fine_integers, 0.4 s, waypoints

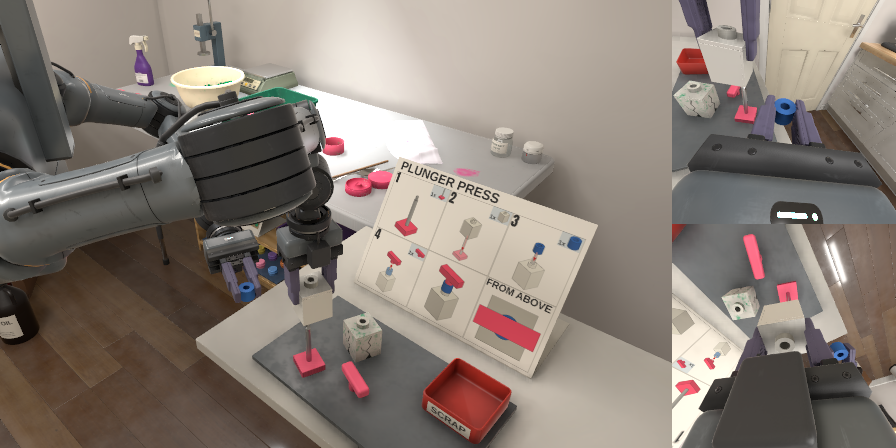R 442 -164 184, 0 0 -100, -100 -8 0, 53. L 344 -88 151, 7 -96 -26, -100 -7 0, 26. Base. Camera 246 -804 741, 30 79 -54, 94 -35 0
44187,-16404,18441,-23108,21224,-15,5317,34435,-8821,15054,14579,-13579,11240,2612,0,0,0

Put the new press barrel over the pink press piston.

43094,-17225,18043,-23134,21252,27,4320,34468,-8847,15074,14574,-13574,11240,20,-2,7,-3
